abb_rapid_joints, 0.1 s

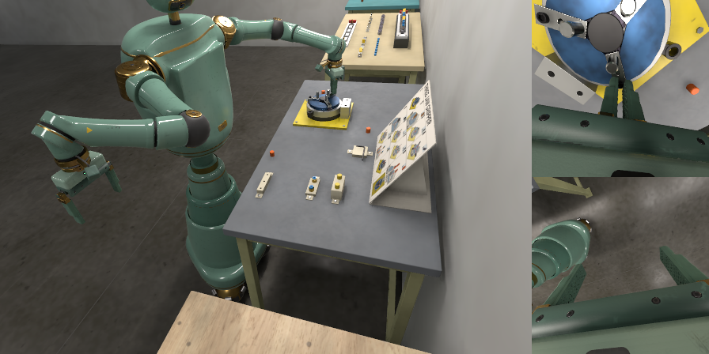R joints 83 17 77 118 38 139 -7, 162 -579 274, 0 0 -100, 0 -100 0, 110. L joints 56 72 -64 79 109 -94 -107, 432 530 103, 0 1 -100, -63 78 1, 8. Torso joints 418. Base. Camera 855 -909 805, -40 67 -63, 89 44 -10
T_ROB_R: MoveAbsJ [83.1,17.2,77.4,117.8,38.4,139.3,-7.0], vmax, fine, tool0;
T_ROB_R: g_MoveTo 110.0;
T_ROB_L: MoveAbsJ [56.1,71.6,-63.6,79.4,108.5,-93.9,-106.5], vmax, fine, tool0;
T_ROB_L: g_MoveTo 8.5;
Set_torso [418.1];
Set_base [0.0,0.0,0.0];

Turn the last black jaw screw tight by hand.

T_ROB_R: MoveAbsJ [83.1,17.3,77.5,117.8,38.5,139.2,-7.1], vmax, fine, tool0;
T_ROB_L: MoveAbsJ [54.3,71.4,-61.0,79.5,108.4,-95.0,-135.2], vmax, fine, tool0;
T_ROB_L: g_MoveTo 0.5;
Set_base [-0.1,0.1,0.0];
